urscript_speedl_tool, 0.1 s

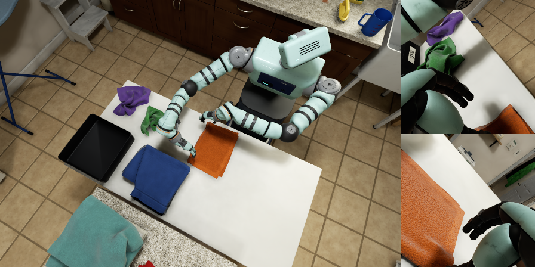R -48 1125 352, 12 98 -14, 80 -18 -58, 48, tips 13 9 104, 18 70 106, 3 70 105. L 58 1123 525, 7 100 -3, 95 -7 -29, 45, tips 13 -11 105, 18 -68 105, 4 -68 105. Base. Camera 2014, 1 93 37, 100 -1 0

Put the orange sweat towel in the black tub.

speedl(in_tool([0.037, -0.012, -0.049, 0.14, 0.03, 0.54]), a=5) # right
rq_move(102) # right
set_thumb([0.000, 0.000, 0.000]) # right
set_index([0.000, 0.000, 0.000]) # right
set_middle([0.000, 0.000, 0.000]) # right
speedl(in_tool([-0.039, 0.097, -0.036, 0.12, 0.03, -0.62]), a=5) # left
rq_move(115) # left
set_thumb([0.000, 0.000, 0.000]) # left
set_index([0.000, 0.000, 0.000]) # left
set_middle([0.000, 0.000, 0.000]) # left
set_base([0.000, 0.000, 0.00])
